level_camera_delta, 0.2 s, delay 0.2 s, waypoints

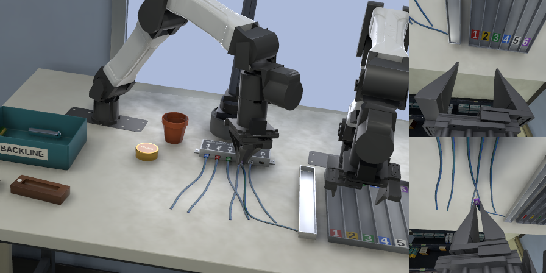R 140 671 1224, 4 99 -13, 97 -1 23, 9. L 336 630 1052, 1 100 2, 98 -1 -20, 75. Camera 750, 4 46 89, 100 -10 0

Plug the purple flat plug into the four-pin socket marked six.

R551528549500526498491 L500500500
